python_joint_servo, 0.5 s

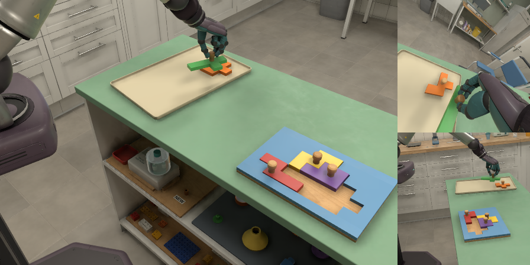R joints -2 50 18 84 111 -25 -104, 684 131 111, 0 1 -100, 99 -12 0, 14, tips 14 31 124, 25 60 126, 6 59 125, -10 43 56, -22 42 51. Torso joints 728. Base. Camera 88 -777 676, 39 67 -63, 85 -53 -4
arm.servo_j([-0.033, 0.877, 0.323, 1.458, 1.939, -0.440, -1.824])
arm.gripper.move(0.014)
arm.move_thumb(0.014, 0.031, 0.124)
arm.move_index(0.025, 0.060, 0.126)
arm.move_middle(0.006, 0.059, 0.125)
arm.move_ring(-0.010, 0.043, 0.056)
arm.move_little(-0.022, 0.042, 0.051)
torso.move(0.728)
base.move(0.000, 0.000, 0.000)

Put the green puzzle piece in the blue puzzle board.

arm.servo_j([0.067, 0.794, 0.168, 1.582, 1.928, -0.410, -1.623])
arm.gripper.move(0.000)
arm.move_thumb(0.017, 0.044, 0.120)
arm.move_index(0.023, 0.051, 0.123)
arm.move_middle(0.006, 0.057, 0.124)
arm.move_little(-0.021, 0.041, 0.052)
torso.move(0.727)
